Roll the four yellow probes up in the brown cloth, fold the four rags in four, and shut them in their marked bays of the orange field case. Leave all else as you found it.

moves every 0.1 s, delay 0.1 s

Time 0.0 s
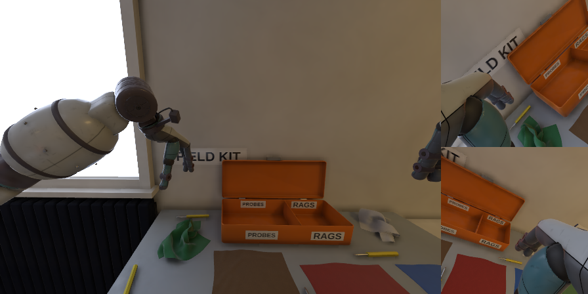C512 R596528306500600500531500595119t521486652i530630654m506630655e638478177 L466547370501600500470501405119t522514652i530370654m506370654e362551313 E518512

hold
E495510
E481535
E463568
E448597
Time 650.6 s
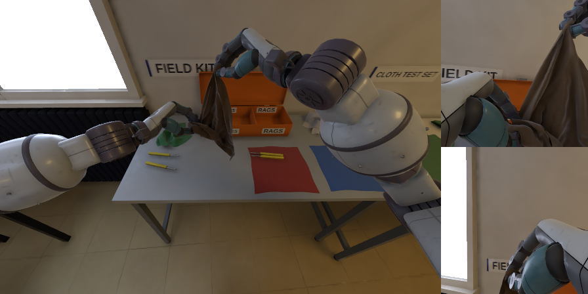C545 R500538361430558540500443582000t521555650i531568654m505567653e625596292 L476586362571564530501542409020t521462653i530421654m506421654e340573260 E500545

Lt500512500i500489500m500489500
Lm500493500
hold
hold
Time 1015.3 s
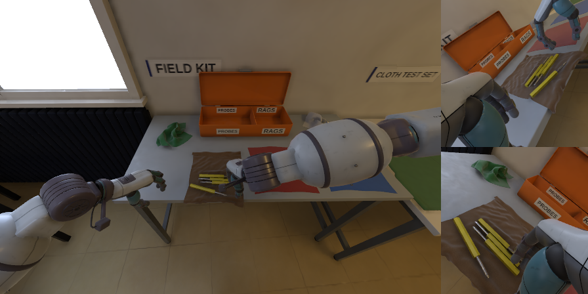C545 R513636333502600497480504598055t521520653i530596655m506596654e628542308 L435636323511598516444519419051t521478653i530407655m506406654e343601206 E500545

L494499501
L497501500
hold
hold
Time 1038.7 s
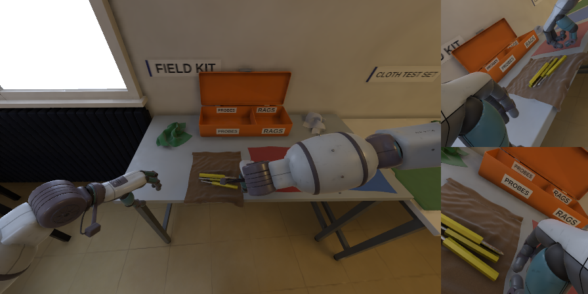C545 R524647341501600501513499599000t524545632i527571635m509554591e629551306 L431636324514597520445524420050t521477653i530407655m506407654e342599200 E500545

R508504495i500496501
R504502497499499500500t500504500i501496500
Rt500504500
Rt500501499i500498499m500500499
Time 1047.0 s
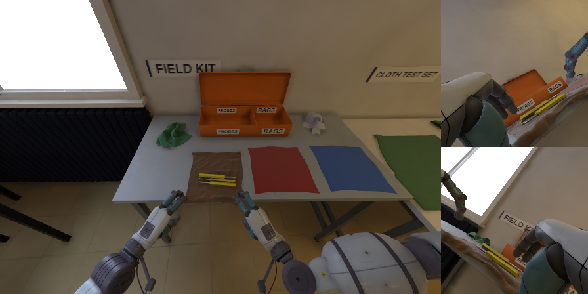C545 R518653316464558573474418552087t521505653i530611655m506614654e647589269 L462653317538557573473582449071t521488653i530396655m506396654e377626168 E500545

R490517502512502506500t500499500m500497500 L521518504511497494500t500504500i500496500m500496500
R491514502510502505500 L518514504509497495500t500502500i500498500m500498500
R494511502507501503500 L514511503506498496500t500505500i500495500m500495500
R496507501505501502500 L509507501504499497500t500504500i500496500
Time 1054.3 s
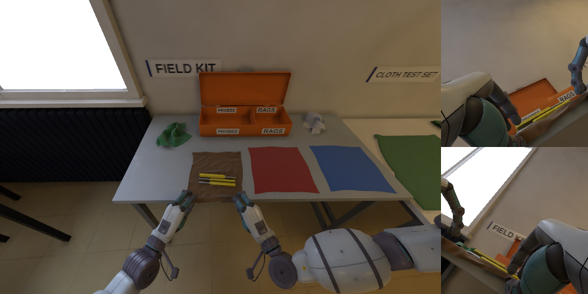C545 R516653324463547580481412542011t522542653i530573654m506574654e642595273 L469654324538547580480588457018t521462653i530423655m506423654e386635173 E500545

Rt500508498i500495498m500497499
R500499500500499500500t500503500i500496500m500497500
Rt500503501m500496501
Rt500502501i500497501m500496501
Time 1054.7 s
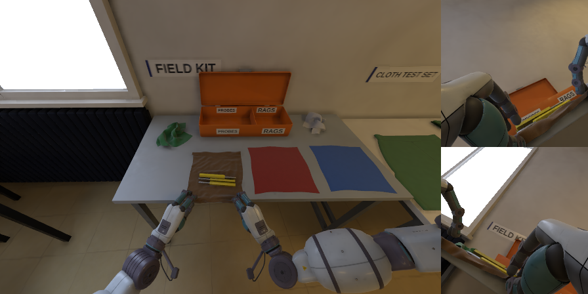C545 R516653324462547580480412542003t522547653i530569654m506571654e642594273 L469654324538547580480588457018t521462653i530423655m506423654e386635173 E500545

Rt500504500i500495500m500495500
Rt500505500i500494500m500494500
Rt500505500i500493499m500494500
Rt500507499m500495499
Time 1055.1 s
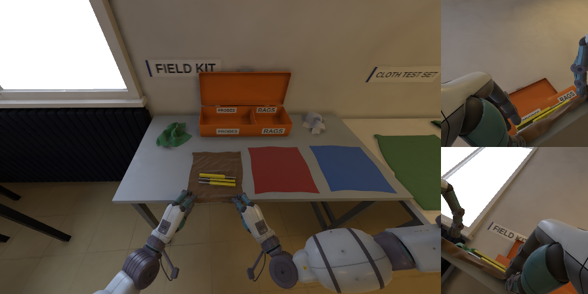C545 R516653324462547580480412542000t521548654i530566656m506564655e642594273 L469654324538547580480588457018t521462653i530423655m506423654e386635173 E500545

Rt501511497i500491497m500497498
Rt502520493i499485495m501494497
Rt503528489i498480492m501492496 Lt500501500i500499500m500498500
Rt503528489 L500502500t500504500i500496500m500496500
L501503500t500501500i500499500m500499500
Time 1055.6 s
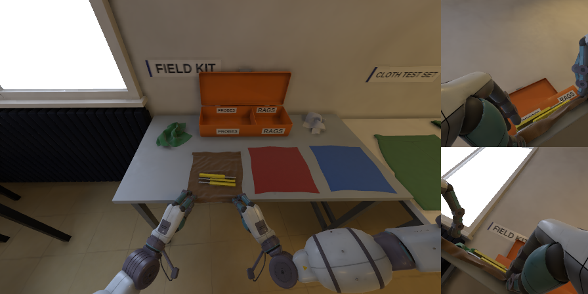C545 R516653324462546580480411542000t520549654i526564655m506562655e642594273 L469654324538547580480588457020t521462653i530422655m506422655e386635173 E500545

R500500500499500499500 L501504500t500504500i500497500m500497500
L501503500t500501500i500499500m500499500
L501503499t500504500i500495500m500495500
L501503500500499500500t500501500i500499500m500499500
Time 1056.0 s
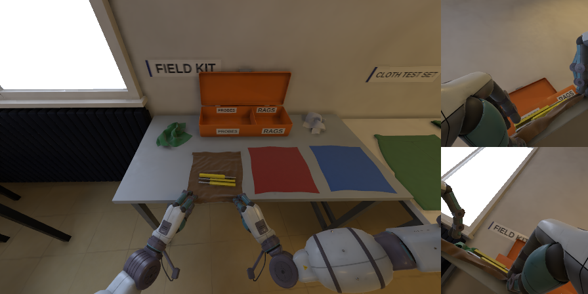C545 R516653324462547580480412543000t520549654i526564655m506561655e642594272 L470655324538547580480588457026t521465653i530419655m506419655e386635174 E500545

L501504501t500504500i500496500m500496500
L501504501t500501500i500499500m500499500
L501504501t500504500i500496500m500496500
L501504501t500501500i500499500m500499500
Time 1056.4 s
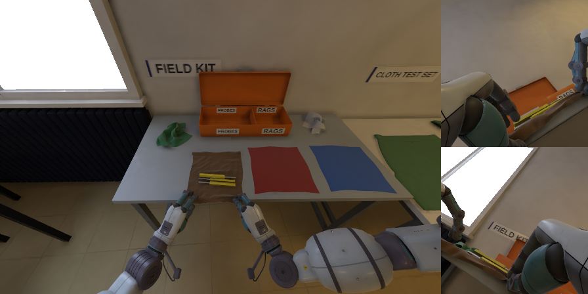C545 R516653324462547580480412543000t520549654i526564655m506561655e642594272 L470657324537547580481588457032t521468653i530415655m506415655e388636173 E500545

L501504502t500504500i500496500m500496500
L501503502t500501500i500499500m500499500
L500503502t500504500i500496500m500496500
L500503502t500501500i500499500m500499500
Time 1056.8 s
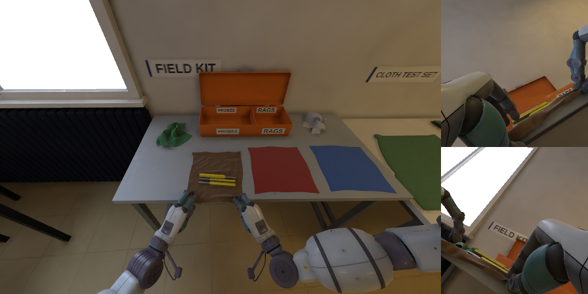C545 R516653324462547580479412543000t520549654i526564655m506561655e642594273 L470658325537547580481588457038t521471653i530412655m506412655e388637174 E500545

L500503503t501504500i500497500m500496500
L500502503t501507500i500494500m500494500
L499501504t500510500i500491500m500491500
L499501504t500501500i500501500m500501500
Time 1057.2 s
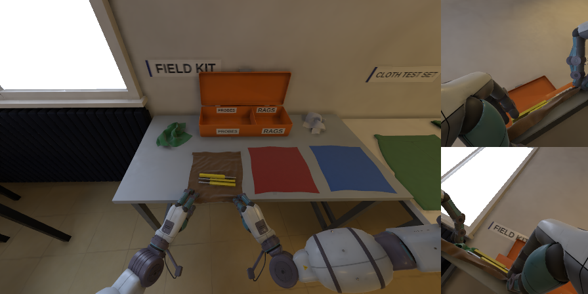C545 R516653324462547580479412543000t520549654i526564655m506561655e642594272 L470659326537547580481588457050t522477653i530407655m506406655e388637176 E500545

L499501504t500501500i500500499m500501500
L499501503t500503500i500497500m500497500
Lt500506500i500493500m500493500
L500500501t500505500
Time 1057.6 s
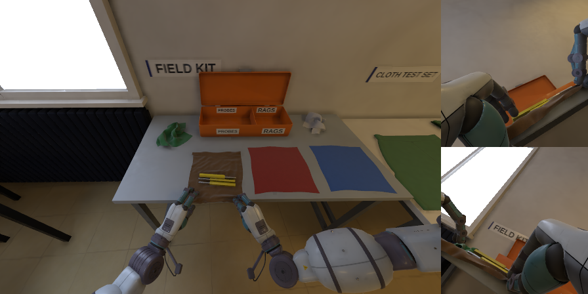C545 R516653324462547580479412543000t520549654i526564655m506561655e642594272 L470659328537547580480588457057t521481653i530403655m506403655e388638177 E500545

hold
Li500499500
hold
L500501500
L500502500
L500503500
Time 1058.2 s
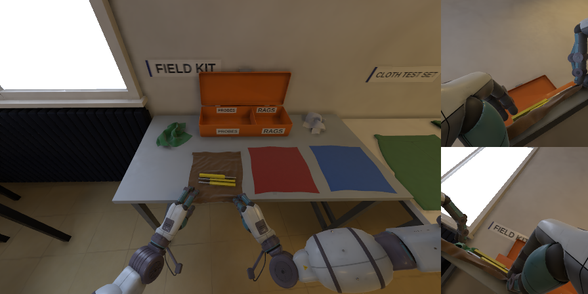C545 R516653324462547580479412543000t520549654i526564655m506561655e642594273 L470660328537547580481588457064t521485653i530400655m506399655e388638177 E500545

L500503500
L500503500
L500503500
L500503499
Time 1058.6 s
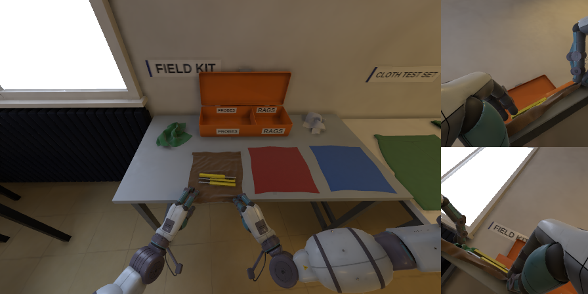C545 R516653324462547580479412543000t520549654i526564655m506561655e642594273 L470661328537547580481588457064t521485653i530400655m506399655e388638177 E500545

L500503499
L500504500
L500504500501501500500
L500503500
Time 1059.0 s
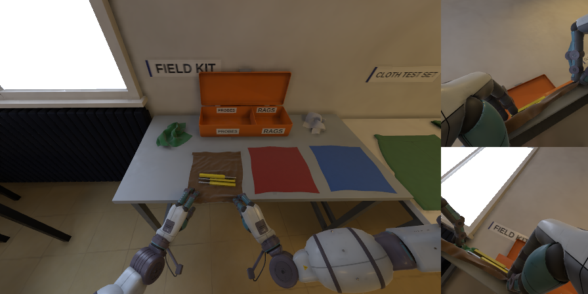C545 R516653324462547580479412543000t520549654i526564655m506561655e642594273 L470662328537547580481588457064t521485653i530400655m506399655e388638178 E500545

L500502500
L500503500
L500503500
hold
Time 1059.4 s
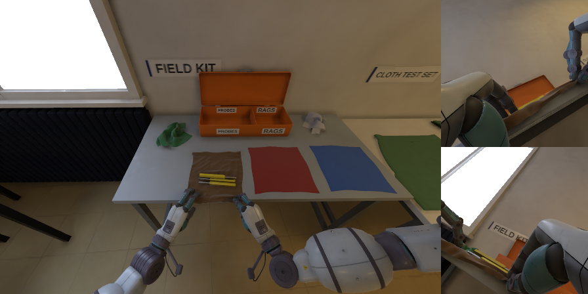C545 R516653324462547580479412543000t520549654i526564655m506561655e642594272 L470663328538546580480589458064t521485653i530400655m506399655e386637179 E500545

hold
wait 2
L500502500499500501500
hold
hold
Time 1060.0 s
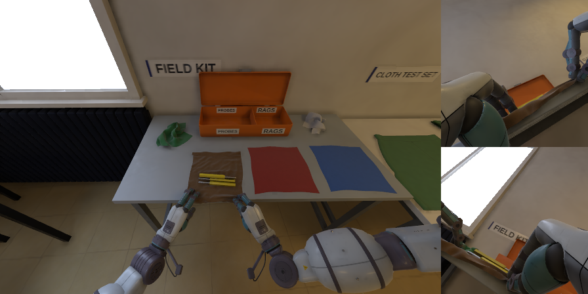C545 R516653325462547580479412543000t520549654i526564655m506561655e642594273 L470664328537547580480588458066t521485653i530398655m506398655e386637179 E500545

L501503501i499502500
Li499503500
L500500500m501502499
Li500504500m501503499
Li500504500
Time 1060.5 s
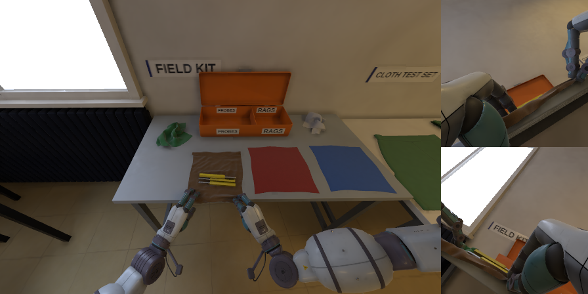C545 R516653325462547580479412543000t520549654i526564655m506561655e642594273 L470664328537547580480588458067t521485653i529398655m506398655e386638179 E500545

hold
Li500504500m500502500
hold
Li501504500
Lm499502500
hold
R500500499 L501501499i500504499
R500500498 L501501498i500505499
R500501497 L500501496m500502501
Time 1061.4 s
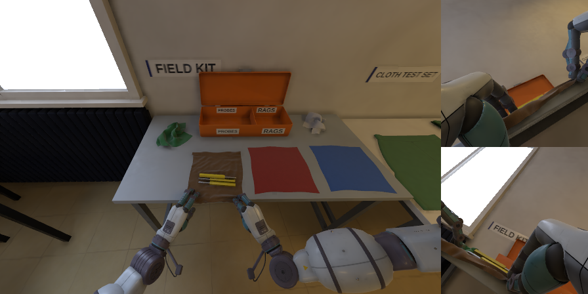C545 R516653324462547580479412543000t520549654i526564655m506561655e642594272 L470663327537547580480588458065t521485653i530399654m505399654e386637179 E500545

R500501496 L500502495499499500500
R500501495 L500502495
R500500495 L501502494i499504500
R500501495 L500502494m500503499
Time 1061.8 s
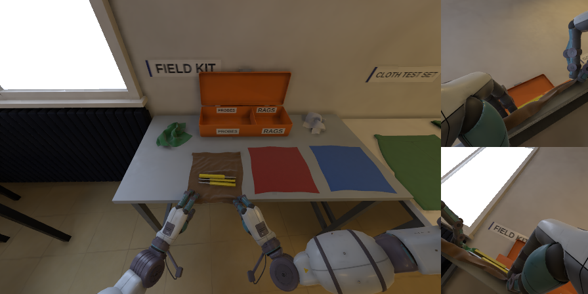C545 R516653323462547580480412543000t520549654i526564655m506561655e642594272 L470663326537547580480588457065t521485653i530399654m505399655e387637177 E500545

R500501496 L500502495
R500501496 L500502495i500505501m501503499
R500500497 L500502495
R500500497 L500502496
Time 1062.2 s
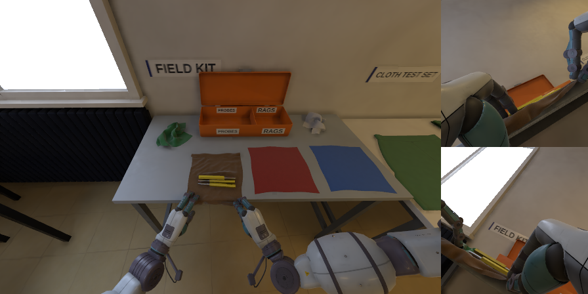C545 R516653321462547580479412543000t520549654i526564655m506561655e643595271 L470663324537547580480588457065t521485653i529399655m506399655e387636175 E500545

R500500498 L500502497
R500500498
Li500505499m500502499
R500500500500501501500 L500502499
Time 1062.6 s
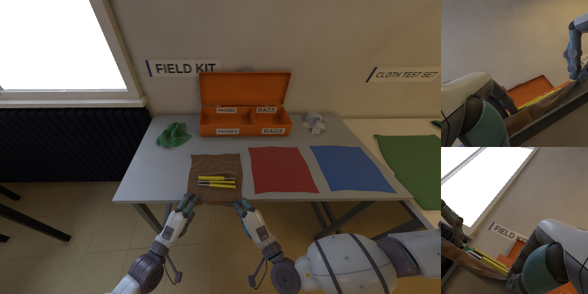C545 R516653320462547580479412543000t520549654i526564655m506561655e643595271 L470663323537547580480588457065t521485653i530399655m506399655e387636174 E500545

hold
R499500500500500500500
hold
R500500500 Li501505500m499502500
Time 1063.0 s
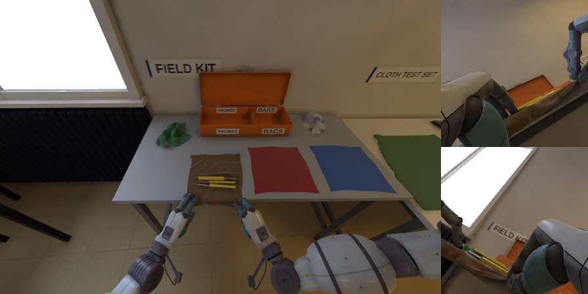C545 R516653320462547580480412543000t520549654i526564655m506561655e642596271 L470663323537547580480588457065t521485653i530399655m506400654e387636174 E500545

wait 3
L501501500500500499500t500504500i500501500m500498500
L501500501i499500500m500496500
L502498502501500499500t500503500
L502496502502501499500t500504500i499496500m501494500
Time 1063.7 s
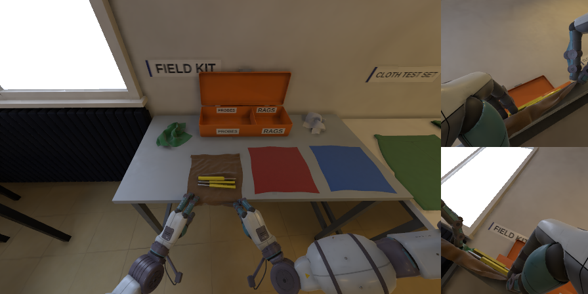C545 R516653320462547580480412543000t520549654i526564655m506561655e643596270 L470663323537547580481588458068t521487653i530399655m505398654e387636174 E500545

L502496502502501499500t500502500i500496500m501498500
L500497503502500499500t500505500i500493500m500496500
L500498503502500499500t500502500i500497500m500499500
L500499503502500499500t500503500i500496500m500497500
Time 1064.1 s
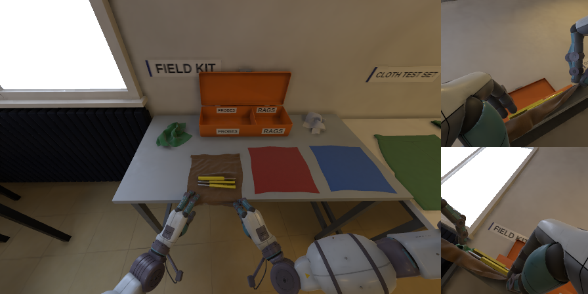C545 R516653320462547580480412543000t520549654i526564655m506561655e643596270 L471662324538544581482590460078t521492653i530393655m506392654e386636176 E500545

L499499504502500499500t500501500i500498500m500499500
L499499504502500499500
L499499504502500499500
L500500503502500499500
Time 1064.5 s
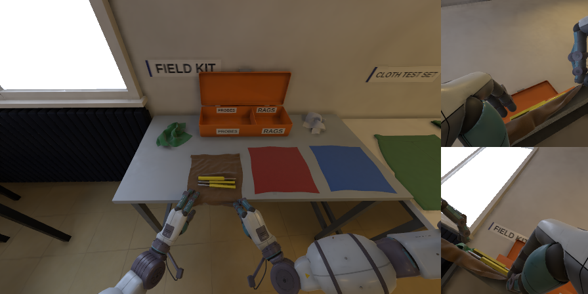C545 R516653320462547580480412543000t520549654i526564655m506561655e643596270 L470661325539541582483591463081t521493653i530391655m506391654e386637178 E500545

L500500503502500499500t500499500i500501500
L500500504502500499500
L499499504502500499500
L499499504502500499500t501495500i500503500m500502500
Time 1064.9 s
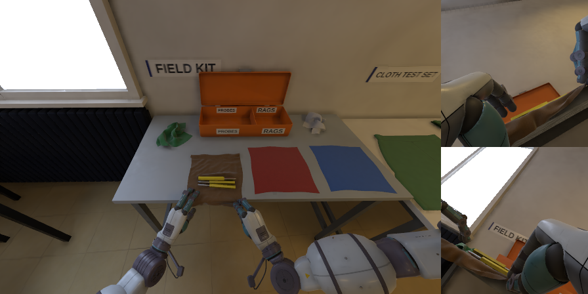C545 R516653320462547580480412543000t520549654i526564655m506561655e643596270 L470661327539538584484592465081t521493653i530392655m506391654e386637180 E500545

L499500503502500499500t501500500i500499500m500500501
L499500504502500499500t500493500i500504500m500503500
L499499504502500499500t500499500i500501500m500501500
L500498504502500499500t499500500i500499500
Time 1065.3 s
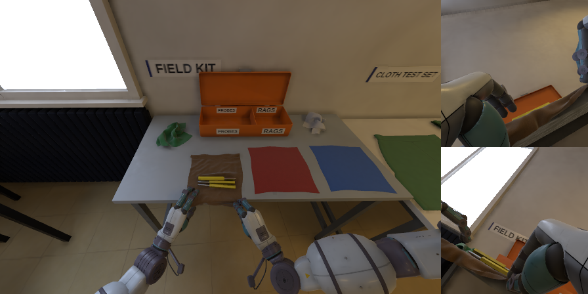C545 R516653320462547580480412543000t520549654i526564655m506561655e643596270 L470661328540535585486594468077t522490653i530393655m506392655e385638182 E500545

L500498503502500499500t500494500i500504500m500503500
L499498502t500499500i500501500m500501500
L499498500t500497500i500504500m500504500
L499498498t500497500i500504500m500505500
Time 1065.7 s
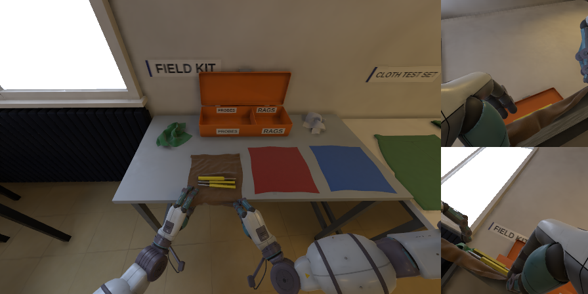C545 R516653320462547580480412543000t520549654i526564655m506561655e643596270 L470660329540532586487595470069t521485653i530396655m506395654e385638184 E500545

L500497496499500500500i500508500m500508500
L500497495499500501500t500497500i500505500m500505500
L500497495498500501500t500497500i500505500m500505500
L499497495498500501500t500497500i500505500m500505500
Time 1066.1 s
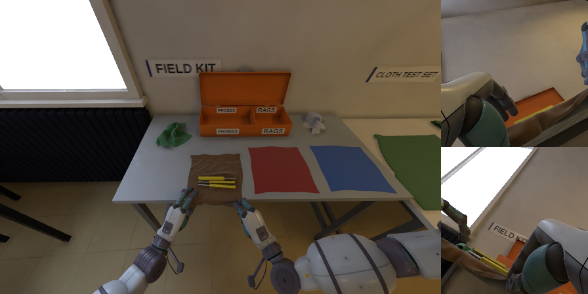C545 R516653320462547580480412543000t520549654i526564655m506561655e643596270 L470659328540533585486594469060t522482653i529403655m506402655e385638182 E500545

L500498495498500501500t500494500i500506500m500505500
L500498494498500501500t500496500i500506500m500505500
L500497495t500496500i500506500m500505500
L500497496498500501500t500496500m500505500
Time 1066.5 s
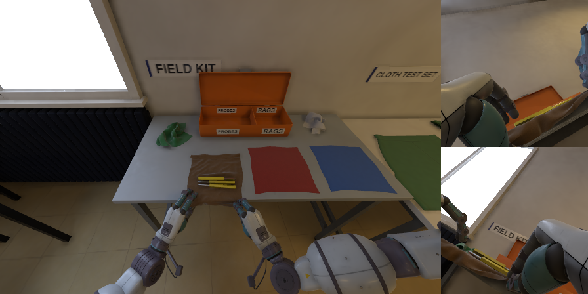C545 R516653320462547580480412543000t520549654i526564655m506561655e643596270 L470658326540537584485593467048t522477653i529409655m506408654e385637179 E500545

L500498497498500501500t500496500i500504500m500505500
L500498498498500501500t500495500
L500499498498500501500t500495500i500503500m500504500
L500498498498500501500t500495500m500502500
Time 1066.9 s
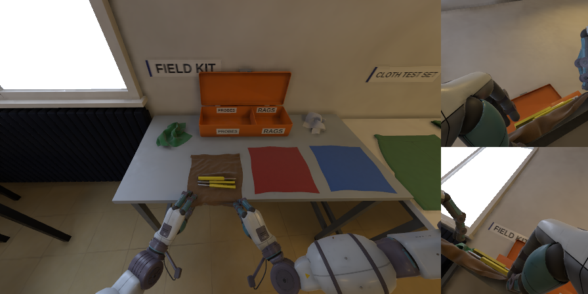C545 R516653320462547580480412543000t520549654i526564655m506561655e643596270 L469657325539539583484592464038t522473653i529415655m506414654e385636177 E500545

L500498498498500501500t500498500m499500500
L500498499498500501500t500493498i500506498m500502499
L500498499498500501500t500498500i500502500m500501500
L500498499498500501500m501500500
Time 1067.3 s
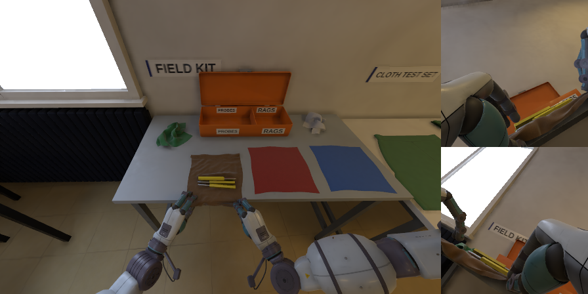C545 R516653320462547580480412543000t520549654i526564655m506561655e643596270 L469656324539542582482591462030t522467653i529418654m506416654e385635175 E500545

L500498498498500501500t500495499i500502500m500501500
L500498498498500501500t500499500i501501500m500501500
L500498498498500501500t500497500i501503500m500504500
L500498499498500501500i500502500m500504500
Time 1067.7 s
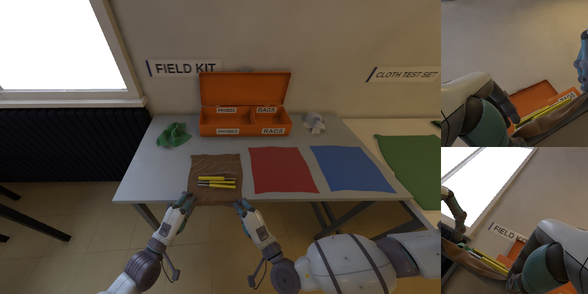C545 R516653320462547580480412543000t520549654i526564655m506561655e643596270 L469656323538545581481589459024t522464653i530420654m506418654e386635173 E500545

Lm499500500
Lt500491498i500506498m500502499
L500500499t499500500i500499500m500499500
Lt500495499i500503500m500503500
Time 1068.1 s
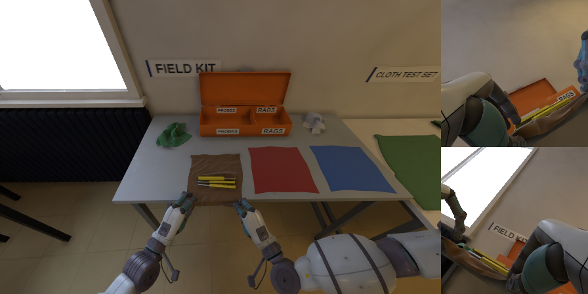C545 R516653320462547580480412543000t520549654i526564655m506561655e643596270 L469655323538547580480588457018t522461653i530424654m506420654e386635172 E500545

Lt501489497i500507498m500505499
Lt500502501i500499501m500500501
Li500495501m500499501
hold
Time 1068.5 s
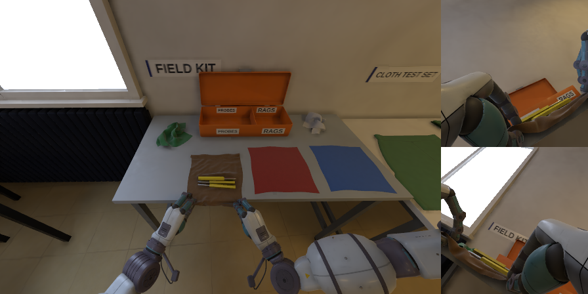C545 R516653320462547580480412543000t520549654i526564655m506561655e643596270 L469655323538547580480588457007t522453651i530428653m506424654e386635172 E500545

hold
hold
Lt500501500
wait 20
Lt500499500m500501500
L500499500t500496500i500503500m500504500
Li500504500m500505500
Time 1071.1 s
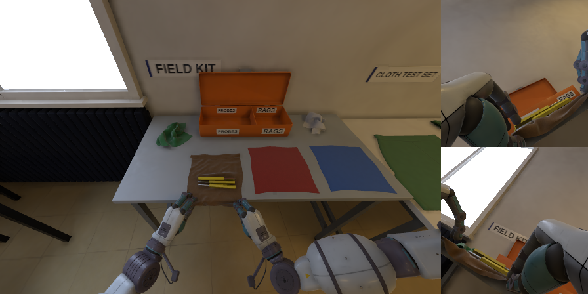C545 R516653320462547580480412543000t520549654i526564655m506561655e643596270 L469655323538547580480588457019t521462653i530422654m506422655e386635172 E500545

L500498501t500495500i500504500m500505500
Lt500496500i500504500m500504500
Lt500497499i500501499m500501499
L500499500t501490497i500506498m500504498
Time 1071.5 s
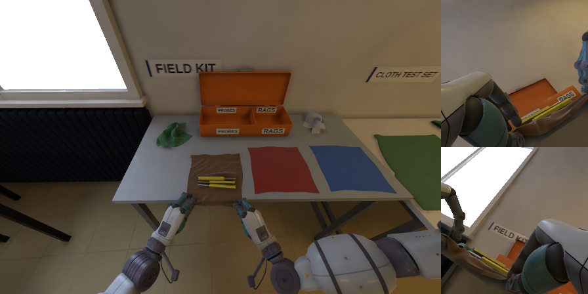C545 R516653320462547580480412543000t520549654i526564655m506561655e643596270 L469655323538547580480588457008t522456653i530427654m506428655e387635172 E500545

Lt500498500i500502500m500503500
L500499500t499499501i500501501m500503501
Lt499501501i500501501m500503501
Lt500497500i500503500m500505500
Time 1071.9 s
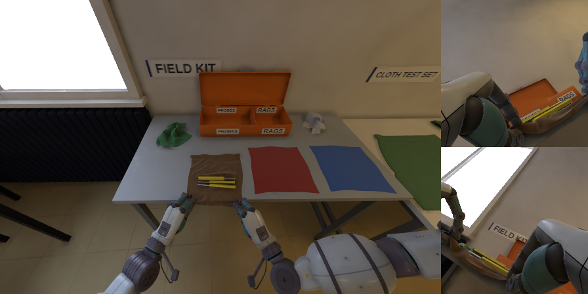C545 R516653320462547580480412543000t520549654i526564655m506561655e643596270 L469654323538547580480588457001t522452653i530430654m506431654e387635172 E500545

Lt500496500i500504500m500505500
Li500504500m500505500
Lt500496500i500505500m500504500
Lt500494500i500506500
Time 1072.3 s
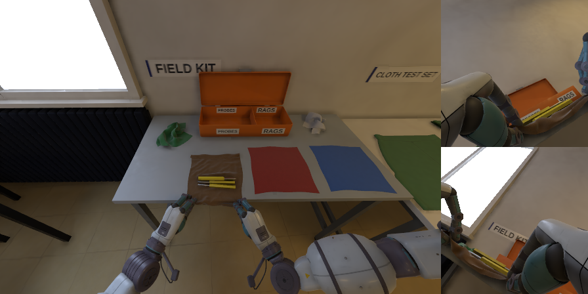C545 R516653320462547580480412543000t520549654i526564655m506561655e643596270 L469654323538547580480588457000t521451654i530432655m506437655e387635172 E500545

Lt500498499i500507499
Lt501488496i499509497m500505498
Lt502478492i499515494m501507496
Lt503470489i499518492m501508495
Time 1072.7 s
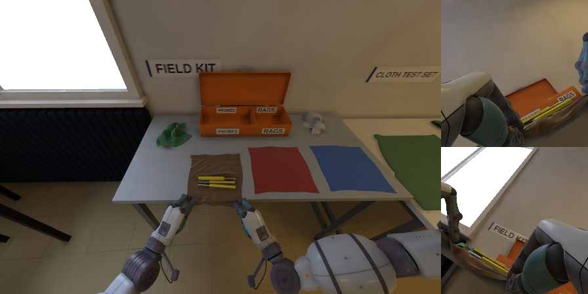C545 R516653320462547580480412543000t520549654i526564655m506561655e643596270 L469654323538547580480588457000t521452654i530435656m506439655e387635172 E500545

R500499500 L500499500499500501500
R501498501498500500500 L499498500497500501500
R501496502495500500500 L499496501495500500500
R502494503492500500500e506488501 L499494502493500500500
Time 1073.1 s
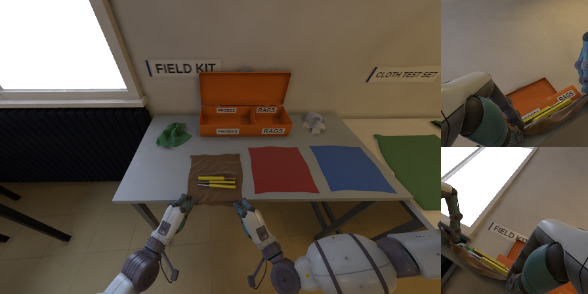C545 R516653320462548579480412544000t520549654i526564655m506561655e643595270 L469654323537549579480587456000t521449654i532434656m506439655e387635171 E500545

R503492504490500499500e508484501 L498491503490500501500
R503491505488500499500e509482500 L498490504488500501500
R503490506487500499500e510481500 L498489504487500501500
R503489507486500500500e510480500 L498488505487500501500
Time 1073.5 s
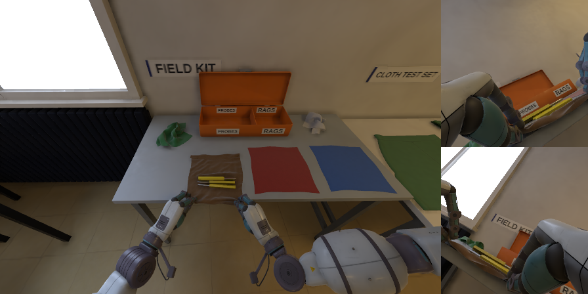C545 R517650322463560571479420557000t520549654i526564655m506562655e647587270 L468651324537560571479579443000t521449654i532434656m506439655e396639168 E500545

R502488507486500500500e509479501 L498488506486500501500
R501488508486500500500 L498488507486499501500e539518507
R501488508486500499500 L499488507486499501500e536518513
R501488508486500499500 L499488508486500500500e528518521
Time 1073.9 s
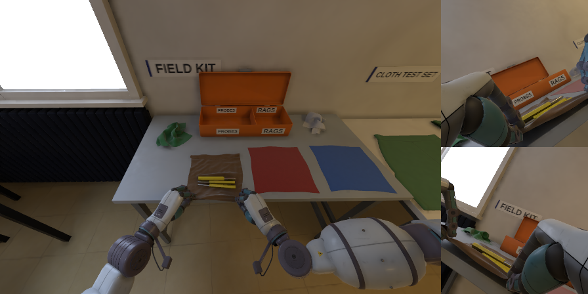C545 R517646324463573558479433571000t520549654i526564655m506562655e650579272 L468647326536573558479567429000t521449654i533434656m506439655e410646171 E500545

R501488508486500500500 L499488509486500500500e519517528
R500488509486500500500 L499489509486500500500e514516533
R500488510486500500500 L499489510486500501500
R501490511486500500500 L499490510486500501500
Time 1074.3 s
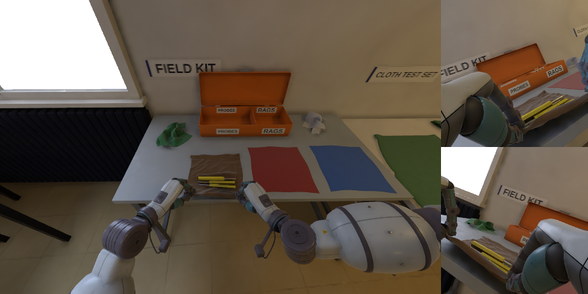C545 R518643326463582544479446582000t520549654i526564655m506562655e652572273 L468643329537582544479554418000t521449654i533433656m506439655e416650180 E500545

R501491511486500500500 L499491511486500501500
R501492512486500500500 L499492511486500500500
R500492512486500500500 L499493512486500500500
R500493513486500499500 L499494513486500500500
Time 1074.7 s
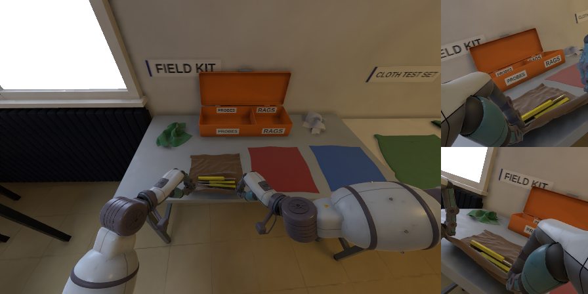C545 R518639330463589528479463590000t520549654i526564655m506562655e652564276 L468640332536589528479537409000t521449654i533433656m505439655e416655197 E500545

R500494513487500499500e495474515 L499495514486500501500
R501494514487501500500 L499495513486500501500
R501495513487500500500 L500495512487500501500e500499545
R501496511488500500500 L500496511488500500500
